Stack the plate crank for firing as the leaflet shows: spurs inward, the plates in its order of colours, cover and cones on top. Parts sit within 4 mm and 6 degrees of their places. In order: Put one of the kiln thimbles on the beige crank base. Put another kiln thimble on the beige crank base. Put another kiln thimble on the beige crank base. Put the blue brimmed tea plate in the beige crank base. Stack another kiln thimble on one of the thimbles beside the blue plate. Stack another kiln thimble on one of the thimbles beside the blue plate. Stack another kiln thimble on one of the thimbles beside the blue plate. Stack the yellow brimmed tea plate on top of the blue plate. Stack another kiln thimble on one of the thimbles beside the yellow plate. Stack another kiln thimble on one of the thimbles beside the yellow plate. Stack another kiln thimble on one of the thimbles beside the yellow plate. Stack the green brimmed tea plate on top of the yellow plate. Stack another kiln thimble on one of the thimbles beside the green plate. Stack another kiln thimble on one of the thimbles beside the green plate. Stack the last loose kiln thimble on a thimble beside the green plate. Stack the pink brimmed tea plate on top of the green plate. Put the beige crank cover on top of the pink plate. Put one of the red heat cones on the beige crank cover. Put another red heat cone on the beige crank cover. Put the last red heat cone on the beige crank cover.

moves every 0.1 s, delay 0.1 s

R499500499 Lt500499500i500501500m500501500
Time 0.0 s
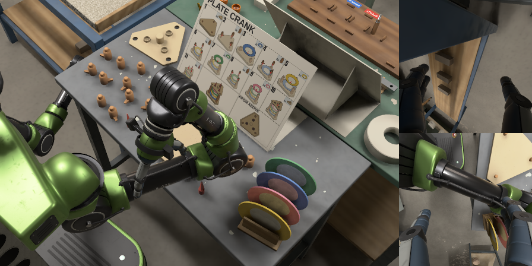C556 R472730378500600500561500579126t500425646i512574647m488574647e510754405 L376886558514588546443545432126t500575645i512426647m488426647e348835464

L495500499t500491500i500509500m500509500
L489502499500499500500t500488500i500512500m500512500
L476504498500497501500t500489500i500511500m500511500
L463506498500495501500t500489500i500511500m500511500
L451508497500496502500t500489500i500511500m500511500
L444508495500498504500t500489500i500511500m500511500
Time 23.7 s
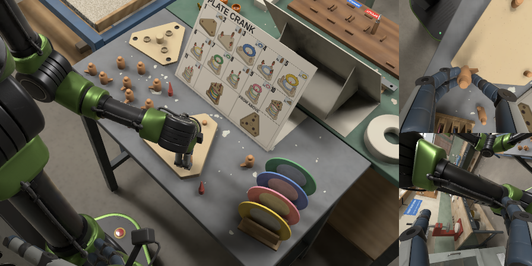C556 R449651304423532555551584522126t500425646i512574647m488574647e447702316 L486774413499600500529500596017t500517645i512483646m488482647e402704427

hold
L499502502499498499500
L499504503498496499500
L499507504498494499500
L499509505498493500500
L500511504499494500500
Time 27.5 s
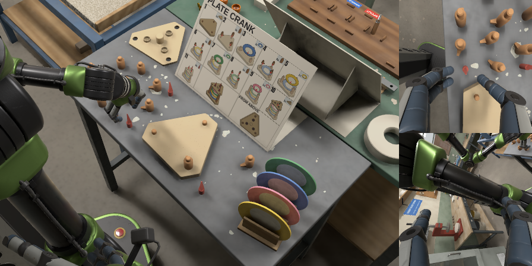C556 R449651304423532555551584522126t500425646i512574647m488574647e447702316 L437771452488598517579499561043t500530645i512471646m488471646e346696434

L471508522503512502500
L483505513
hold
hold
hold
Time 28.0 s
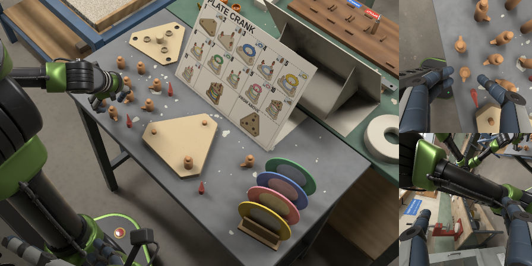C556 R449651304423532555551584522126t500425646i512574647m488574647e447702316 L426774460488597523588500548043t500530645i512471646m488471646e339690421

L499500501
hold
L499503500
L500508500500501501500
L501516500500502501500
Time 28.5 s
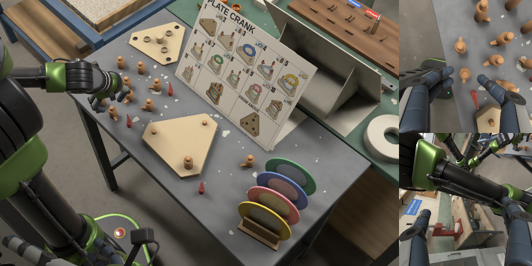C556 R449651304423532555551584522126t500425646i512574647m488574647e447702316 L426775460488597523588500548043t500530645i512471646m488471646e339690421

L501524500
L500528500500502500500
L499525500
L500518501
L499510500
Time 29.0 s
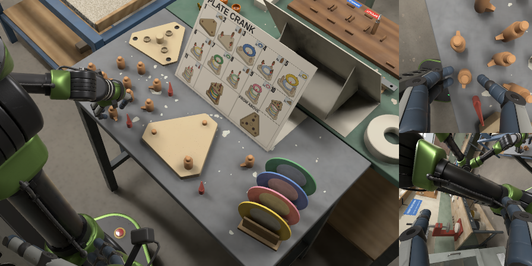C556 R449651304423532555551584522126t500425646i512574647m488574647e447702316 L426784460488596523589501545043t500530645i512471646m488471646e342692422

hold
hold
hold
Lt500497500i500504500m500504500
Lt500496500i500505500
L500500501t500496500m500505500
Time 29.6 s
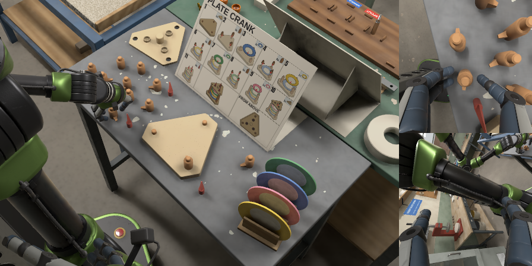C556 R449651304423532555551584522126t500425646i512574647m488574647e447702316 L426786460488596523589500545040t500529645i512472646m488472646e342693422

Lt500496500i500505500m500504500
Lt500496500i500505500m500504500
Lt500496500i500505500m500504500
Lt500496500i500505500m500504500
Lt500496500i500505500m500504500
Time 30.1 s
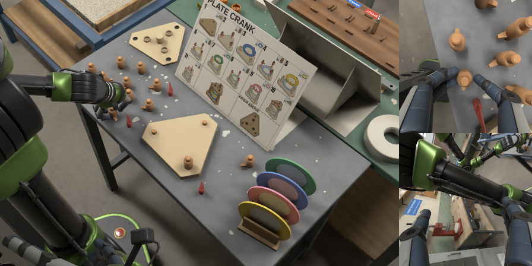C556 R449651304423532555551584522126t500425646i512574647m488574647e447702316 L426786461488597523589500545027t500523645i512480646m488478646e343693422

Lt500496500i500505500m500504500
Lt500496500i500505500m500504500
Lt500501500i500500499m500504500
L499500500t500499500i500502500m500501500
Lt500494498i500505498m500503498
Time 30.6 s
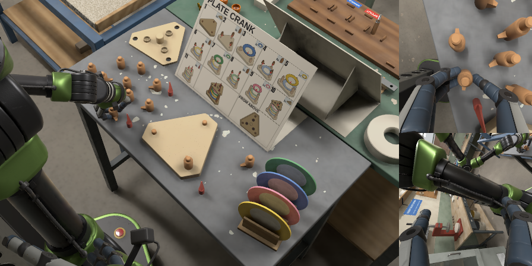C556 R449651304423532555551584522126t500425646i512574647m488574647e447702316 L426786461488597523589500545020t500520645i512483647m488483647e343693422

Lt500490497i500507498m500505498
Lt500492497i500506498m500504498
Lm500505499
Lt500494498
L500498500
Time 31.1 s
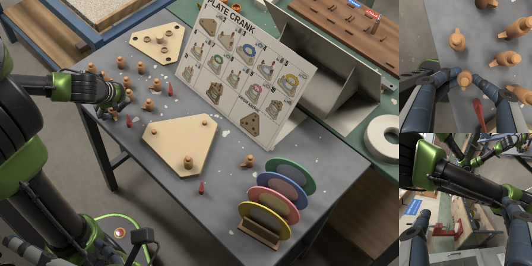C556 R449651304423532555551584522126t500425646i512574647m488574647e447702316 L426786460488597523589500545018t500518645i512484646m488483646e343693422

L500495500500499500500
L501486500500497500500
L502476500500495500500
L507463499500490500500
L514453496500485500500
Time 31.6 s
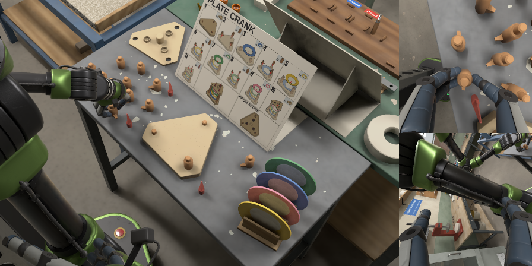C556 R449651304423532555551584522126t500425646i512574647m488574647e447702316 L427781460487597523587500548018t500518645i512484646m488483646e342692422

L524450492500480500500
L532452486500478500500t500493498i500507498m500506498
L539461480500476500500t500492497i500508497m500507497
L544472475500476500500t500491497i500509497m500508497
L547485472500476500500
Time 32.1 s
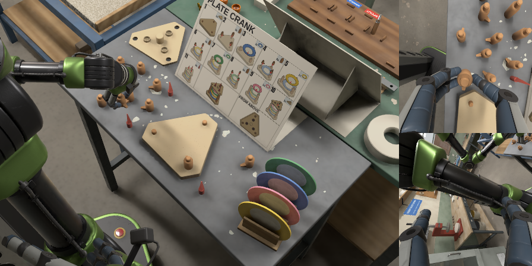C556 R449651304423532555551584522126t500425646i512574647m488574647e447702316 L438763456482597518571500571017t500518645i512484646m488483646e348696431

L548496470500476501500m500507498
L544509471500476501500
L539521474500476500500
L529530480500478500500
L520534487500481500500
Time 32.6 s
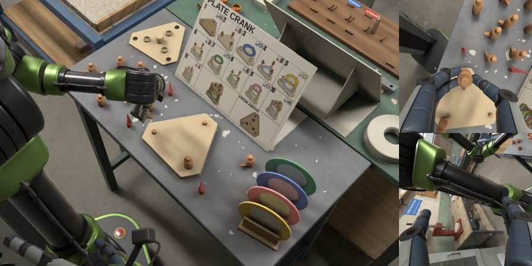C556 R449651304423532555551584522126t500425646i512574647m488574647e447702316 L456765445476596511544500590017t500518645i512484646m488483646e374704435

L511530493500487500500
L504522497500492500500
L501513499
L499506500499498499500
hold
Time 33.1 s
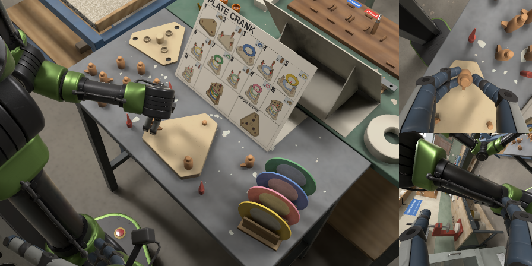C556 R449651304423532555551584522126t500425646i512574647m488574647e447702316 L460775442475596508529500596017t500518645i512484646m488483646e385705433

hold
hold
L499502501499499499500
L499504501499499498500
L499507501498498498500
L499509501498498498500
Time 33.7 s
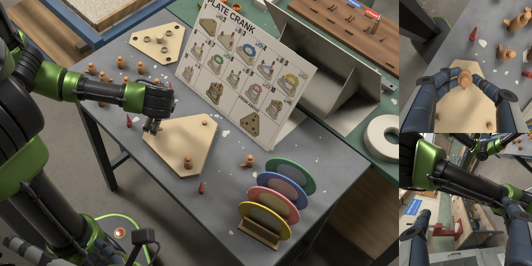C556 R449651304423532555551584522126t500425646i512574647m488574647e447702316 L460776442476597506528501596017t500518645i512484646m488483646e385705433

L499510500
L499510500
L499509500500500499500
L499507501
hold
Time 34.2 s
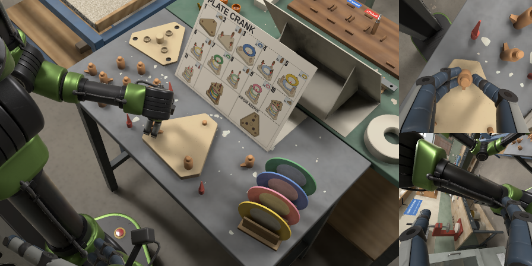C556 R449651304423532555551584522126t500425646i512574647m488574647e447702316 L460780442477597504526502596017t500518645i512484646m488483646e385705433

hold
L499500500
L499500500
hold
hold
L499501500t500495499i500504499m500504499
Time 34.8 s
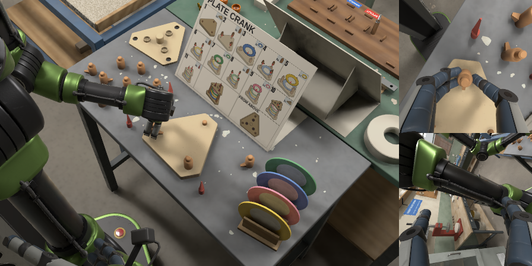C556 R449651304423532555551584522126t500425646i512574647m488574647e447702316 L460781442478597505527502596017t500518645i512484646m488483646e385705433

Lt500501500i500501500m500500501
Lt500501500i500498500m500498500
L499500500t500503500i500497500m500497500
L499496501t500503500i500496500m500496500
L499489501t500508500i500491500m500492500
